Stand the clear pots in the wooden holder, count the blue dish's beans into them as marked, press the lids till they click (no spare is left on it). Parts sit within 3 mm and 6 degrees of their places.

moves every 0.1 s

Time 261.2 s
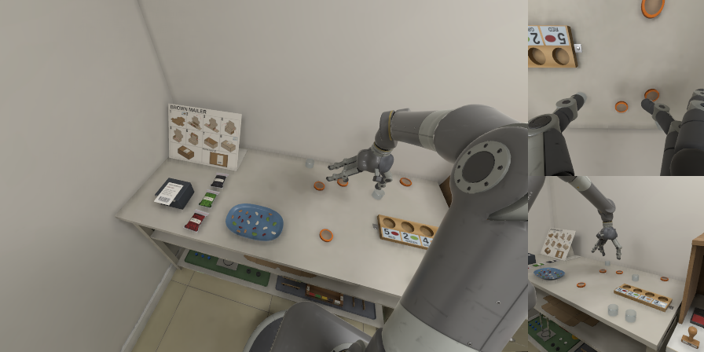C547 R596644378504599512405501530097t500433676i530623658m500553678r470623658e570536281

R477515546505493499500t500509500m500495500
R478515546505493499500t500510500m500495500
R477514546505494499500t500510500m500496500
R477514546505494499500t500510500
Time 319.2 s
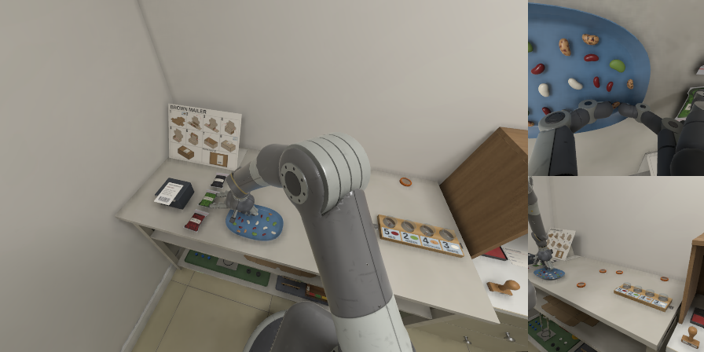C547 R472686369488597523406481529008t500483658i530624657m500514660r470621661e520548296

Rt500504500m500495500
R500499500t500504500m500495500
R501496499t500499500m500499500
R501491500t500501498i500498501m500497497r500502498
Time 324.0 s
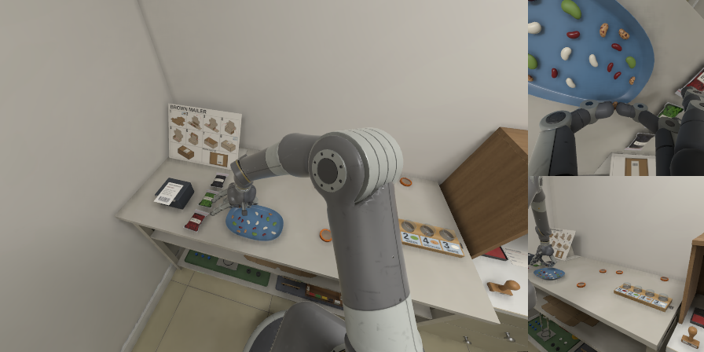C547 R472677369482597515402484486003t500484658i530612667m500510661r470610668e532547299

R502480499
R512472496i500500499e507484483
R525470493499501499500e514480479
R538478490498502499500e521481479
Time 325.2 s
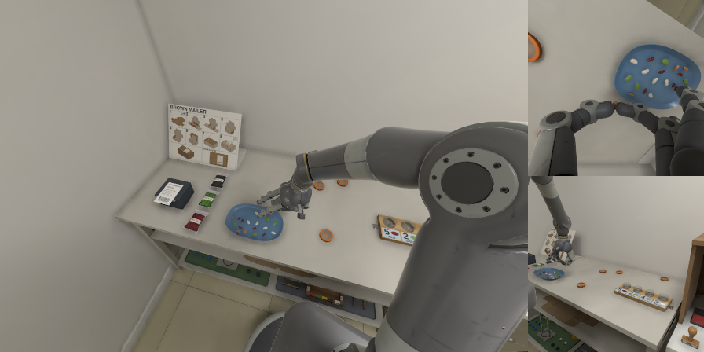C547 R525664355485598512401485495003t500484658i530606670m500510661r470606671e555531276

R552500486498502499500t500503498i500498502r500499500
R552500487498503499500i500500501m500496498
R551501487498502499500
R551500487498502500500t500504498m500495497
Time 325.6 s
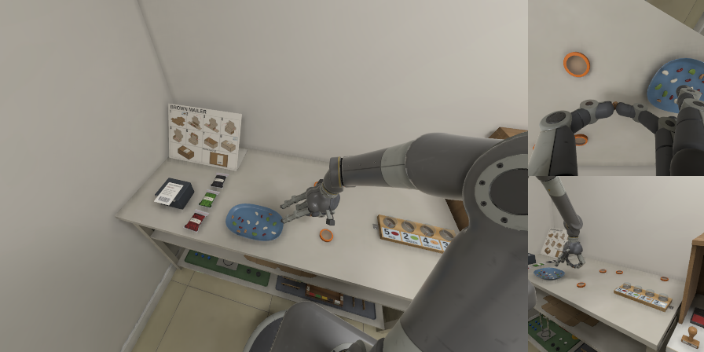C547 R548664349485598511401485498003t500484658i530606671m500510661r470605671e561529270

R551500486498502500500i500501499r500498501
R552500486499503499500r500497502
R551500487499503499500i500499500r500496502
R551500487498502499500i500497502
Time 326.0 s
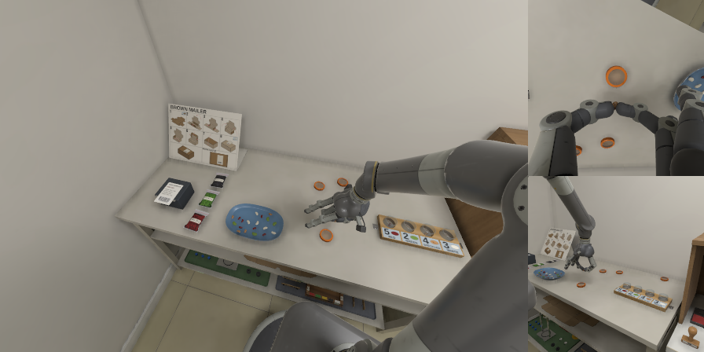C547 R571664343486599509401486502002t500485658i530606671m500510661r470602673e567528265

R552500487498502499500i500496502r500498501
R552500486498502499500
R551500486498502499500
R551500487498503499500i500498501r500499501
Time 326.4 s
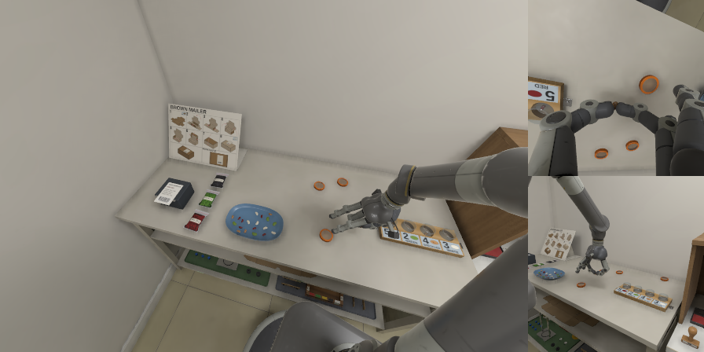C547 R593664337487599507401486505002t500485658i530602673m500510661r470601673e574529264

R552500487e514504501
R552500487499502500500
R551500488498503500500r500500499
R552500492
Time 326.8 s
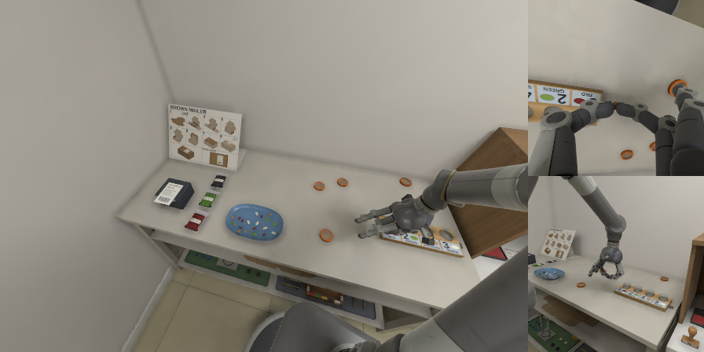C547 R616664331487599506401486509002t500485658i530601674m500510661r470600674e582532264

R552500497499502499500m500495498r500501499
R553501503499503499500t500503498i500502499m500496498r500503499
R553501508498503499500i500503498r500504498
R551500512498502499500i500505497r500504498
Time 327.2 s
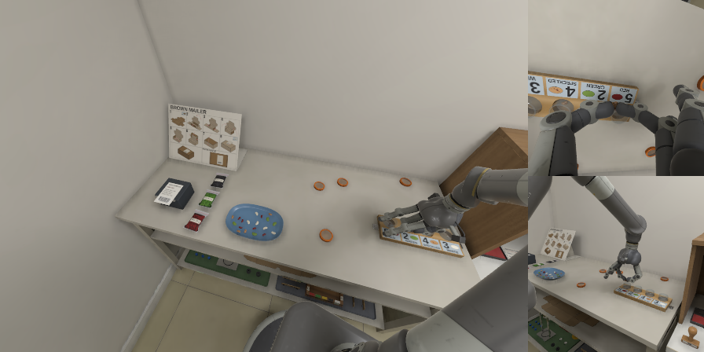C547 R637664333487599504402487512003t500485658i530602673m500510661r470603672e593539268

R550500515499502499500i500503498
R550502517499502499500i500502499
R549506518499502499500
R541516515499502499500
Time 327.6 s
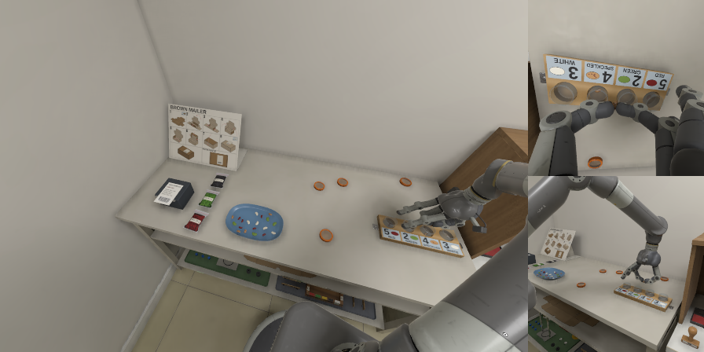C547 R661666340487599502402487516003t500485658i530606671m500510661r470605671e606551275

R531524511
R517526507t500504498i500499501m500495497r500499501
R505522502i500497502r500497502
R499512500i500496502r500496502
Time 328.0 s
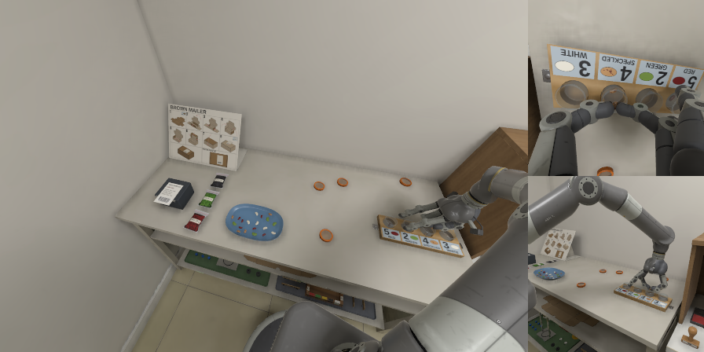C547 R668675343487599502402487517002t500485658i530605672m500510661r470604672e613562280

Rt500503498i500498501
Ri500501499m500496498r500502499
Ri500505497r500505497
Rt500502499i500504498m500497499
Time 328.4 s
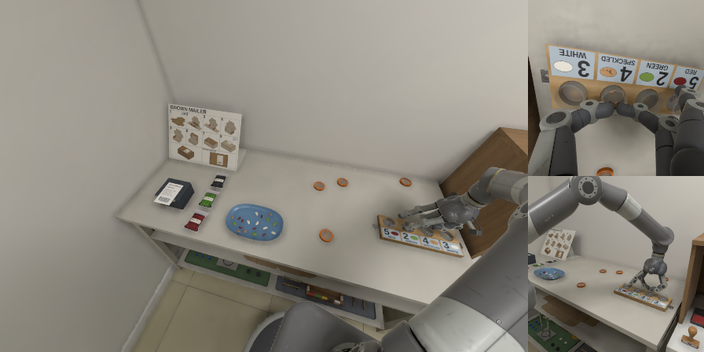C547 R668676343488599502402488517002t500485658i530605671m500510661r470605671e613562280

R500499500t500501500i500499500m500499500r500499500
R500498500t500499500i500496502m500501500r500496502
R500497500t500497500m500502500
R500495500t500496500m500504500
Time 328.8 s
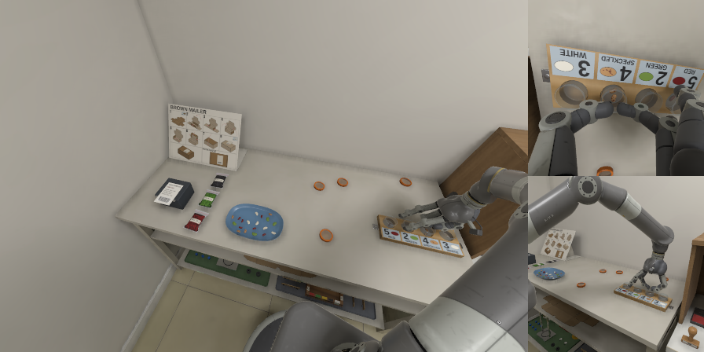C547 R668675343488599502402488517005t500483658i530602672m500512661r470602672e613562280

R499487500t500492500i500509495m500510500r500509495
R496480500t500495500i500515490m500508499r500516490
R482477501500498500500i500517488r500517488
R466480502500496500500i500513490r500513491
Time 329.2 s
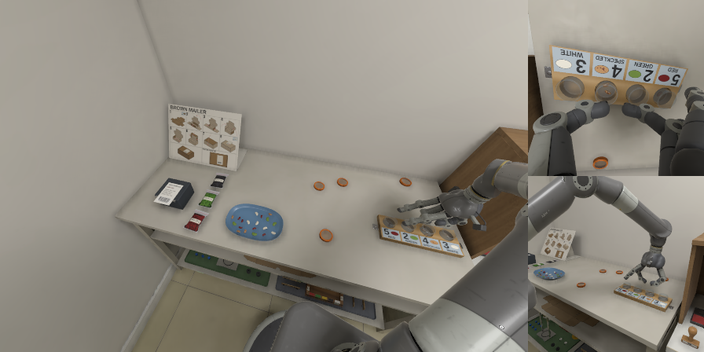C547 R664668343488599502402488516018t500478658i530615664m500519660r470615664e609557278

R454486503500495500500i500508494r500508494
R448494503499495500500i500505496r500505496
R447499504499495500500
R446500504500495500500
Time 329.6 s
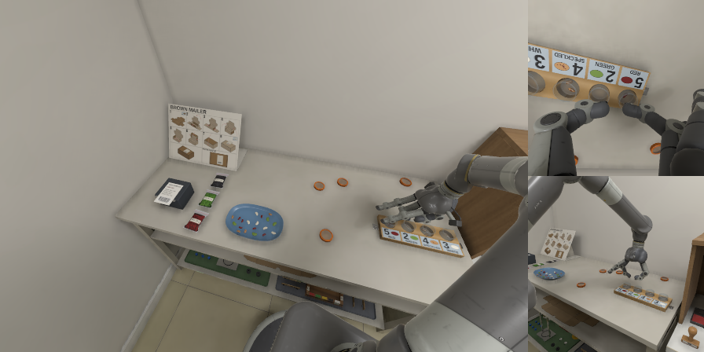C547 R640664345489599501401489507019t500477658i530624657m500520660r470622659e598546276

R446499503500495500500r500503497e472483499
R447499503499495500500e473485499
R447500504499495500500
R447500503500495500500
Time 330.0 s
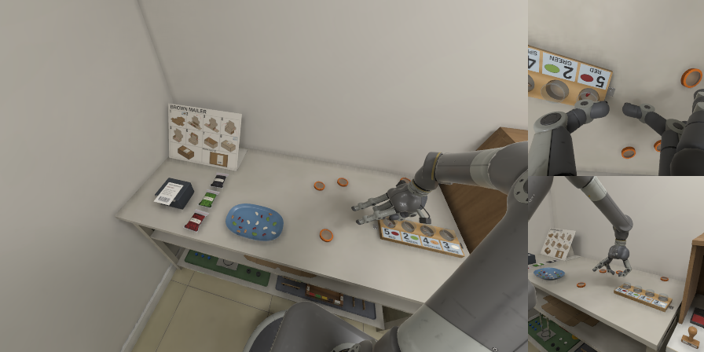C547 R616664346490600500400490500019t500477658i530624657m500520660r470622659e586539275

R447500503500495500500
R447500503500495500500
R446500504500494500500
R447499503500495500500
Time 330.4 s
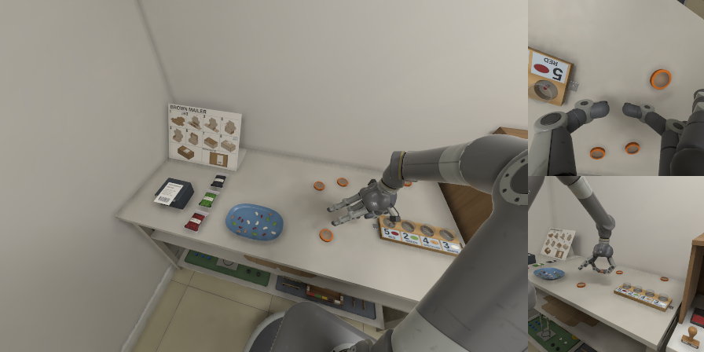C547 R592664347491600499401491491019t500477658i530624657m500520660r470622659e577534274

R447499503500495500500
R446500503500495500500
R447500504500494500500
R447500503500494500500
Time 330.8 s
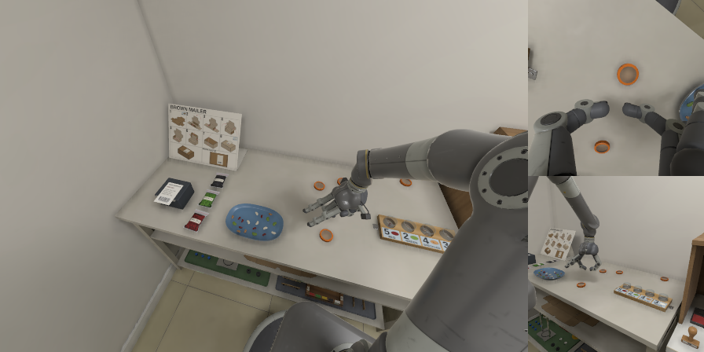C547 R569664349492600499402492483019t500477658i530624657m500520660r470622659e569532274

R447500503500495500500
R447500503500495500500
R447500504500495500500
R447500504500495500500
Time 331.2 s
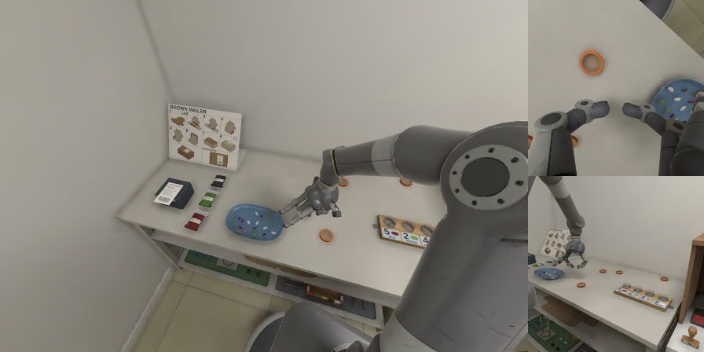C547 R545664350493600498403493476019t500477658i530624657m500520660r470622659e562532276

R446499504500495500500
R446499503500495500500
R447500503501495500500
R447500503501494500500
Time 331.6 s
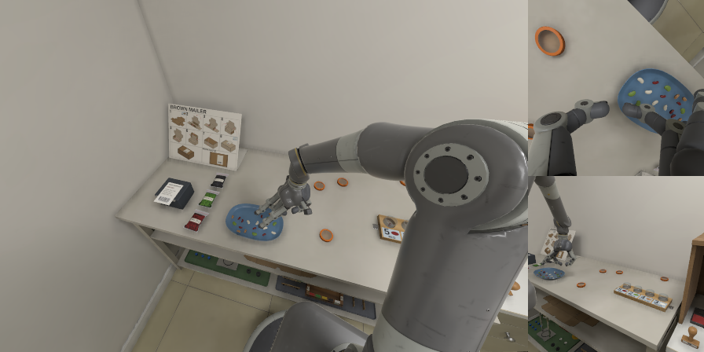C547 R522664352494600498405494468019t500477658i530624657m500520660r470622659e554533281

R447500503500494500500
R447501503500495500500
R447501503500495500500e477508514
R448504503501495500500
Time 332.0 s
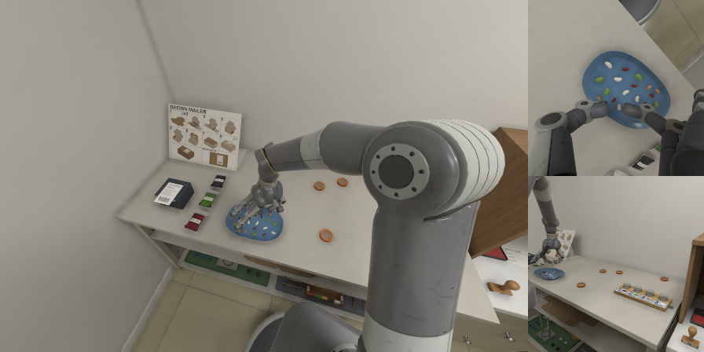C547 R498665353495600497408494461019t500477658i530624657m500520660r470622659e545537287

R452515503501495500500
R460527503500495500500
R474536502
R487540501501498501500
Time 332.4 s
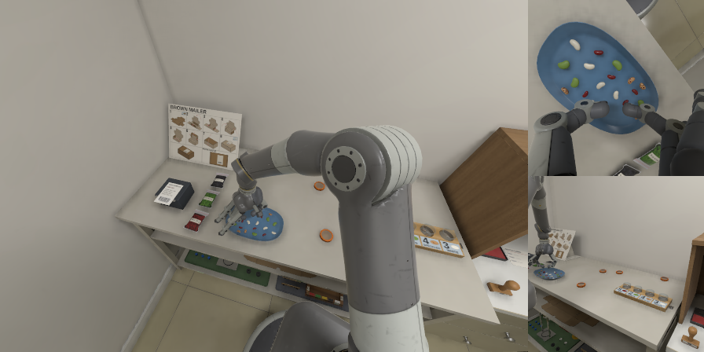C547 R483677354496600497411495456019t500477658i530624657m500520660r470622659e536545297

R496534500
R501524500
R501513499
hold
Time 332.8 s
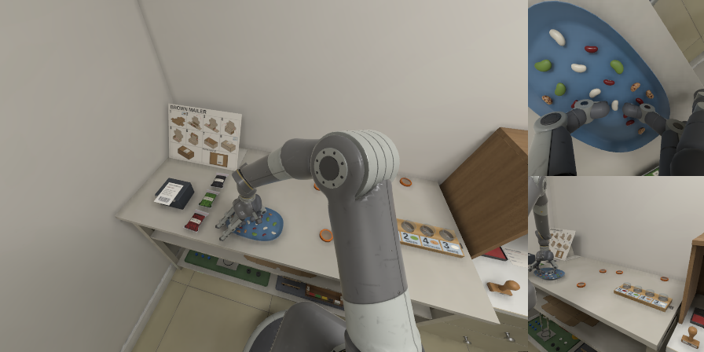C547 R482686354495600498411495455019t500478658i530624657m500520660r470622659e534550302

hold
hold
Rt500504500m500496500r500502498
R500501500t500505500m500495500
Rm500495500
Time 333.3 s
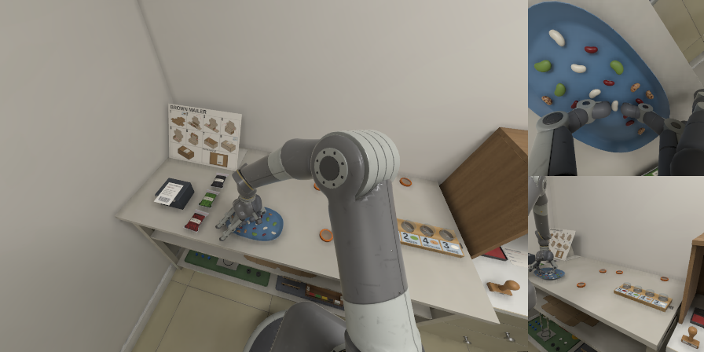C547 R482687354495600498411495455012t500481658i530624657m500517660r470621660e534550302

R500501500t500504500m500495500r500503497
Rm500495500
Rt500503500m500495500
R500499500t500503500m500495500
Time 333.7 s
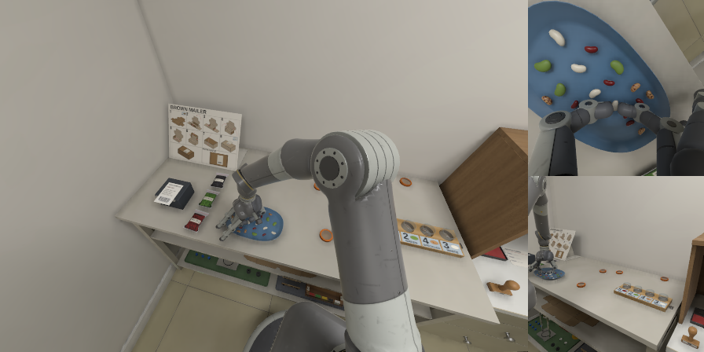C547 R482686354495600498411495455005t500484658i530624657m500512661r470621661e534550302

R500496500t500499500m500498499
R501491500t500501499i500494505m500496497r500500499
R501486500t500501498i500493506r500496503
R500483500t500503499i500492506m500497499r500496503
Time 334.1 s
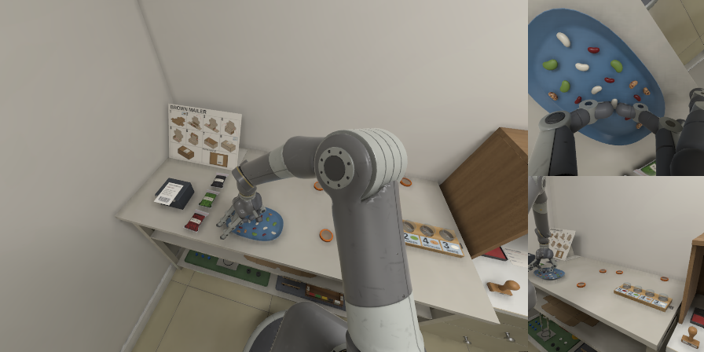C547 R482682354495600498411495455003t500484658i530619662m500510659r470615665e535548300

R500484500i500492506m500498500
R500490500i500492506
Rt500502499r500504497
R500500500i500497502
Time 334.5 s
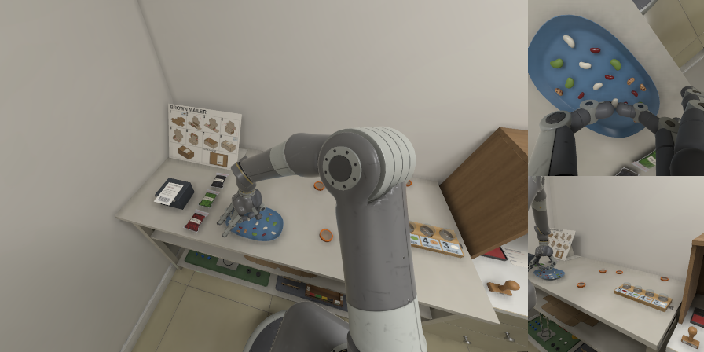C547 R482678354495600498411495455003t500484658i530611668m500511660r470612667e536546298

hold
R500498500
R500489500
R503479499500501500500
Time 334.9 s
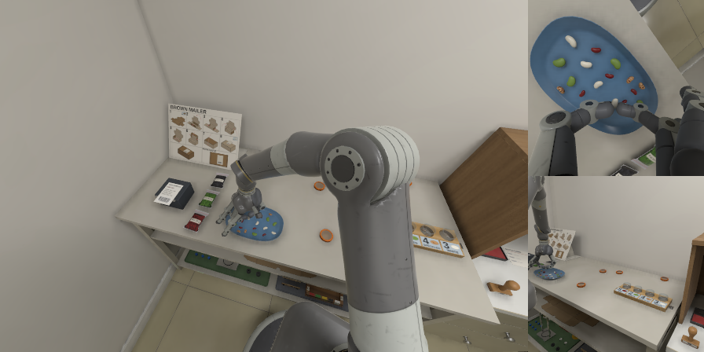C547 R482675354495600498411495455003t500484658i530610668m500511660r470614666e536545297

R513470497500505500500
R526468494500508500500
R540477492501511501500
R549488490501512501500
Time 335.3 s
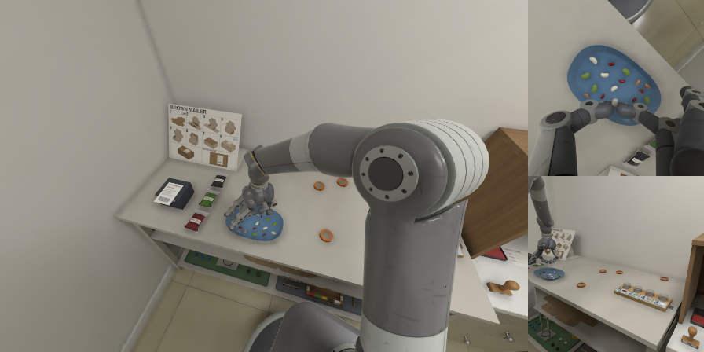C547 R496664352494600500406494467003t500484658i530610668m500511660r470614666e542537287

R554496489500513501500
R554499489500513501500
R554500489501512500500
R554500488501512500500
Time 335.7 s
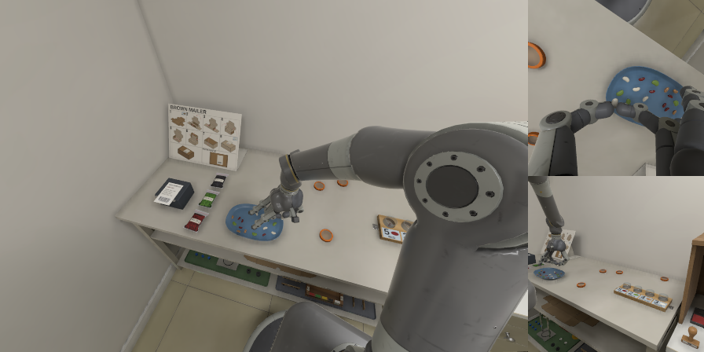C547 R519664347493600503401493486003t500484658i530610668m500511660r470614666e550530276

R554500488501513500500
R554500489501513500500
R554500489501512500500
R554500489501512500500
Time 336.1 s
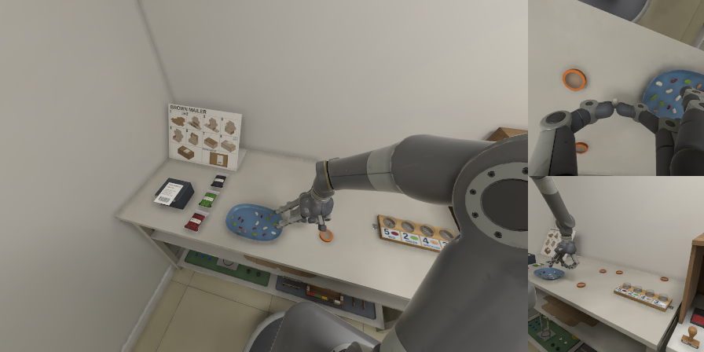C547 R543664342493600506400492505003t500484658i530610668m500511660r470614666e556527267

R554500489501512500500
R553500489501512500500
R554500489501513500500
R554500488501513499500
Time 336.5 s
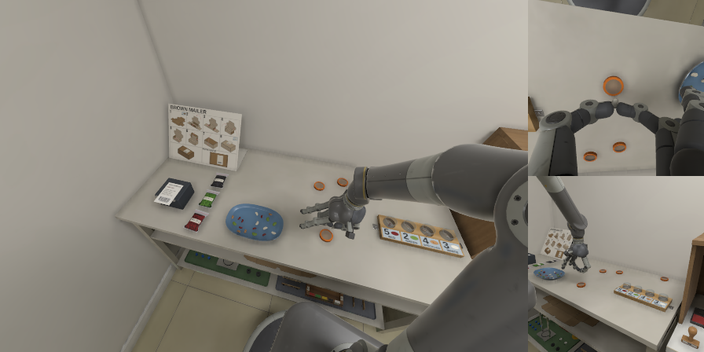C547 R567664337493599510403491524003t500484658i530610668m500511660r470614666e560526261

R553500489501512499500
R553500489501512500500
R554500489501513500500
R554500489501513499500
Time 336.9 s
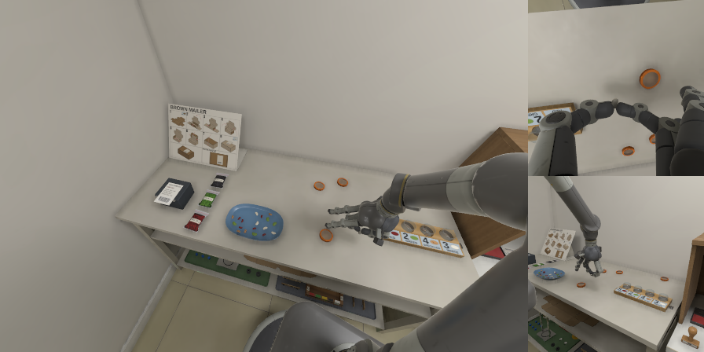C547 R591664332495599512410490542003t500484658i530610668m500511660r470614666e565526259

R553500489501512499500
R553500489501512499500
R554500489501513499500e512504503
R554500488501513499500
